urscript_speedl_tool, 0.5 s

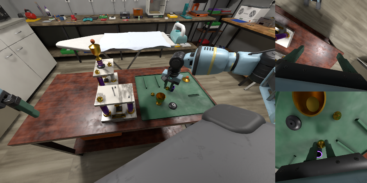R 205 458 429, 0 100 1, -83 -1 55, 25. L -387 271 114, 0 100 0, -90 0 -44, 110. Base. Head -26 49. Camera 518, 0 76 65, 100 0 0

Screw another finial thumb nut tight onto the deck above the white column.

speedl(in_tool([0.069, 0.060, -0.181, -0.01, 0.01, -0.21]), a=5) # right
rq_move(210) # right
speedl(in_tool([0.000, 0.000, 0.000, 0.00, 0.00, 0.00]), a=5) # left
rq_move(0) # left
set_base([0.000, 0.000, 0.000])
set_head([0.00, 0.00])
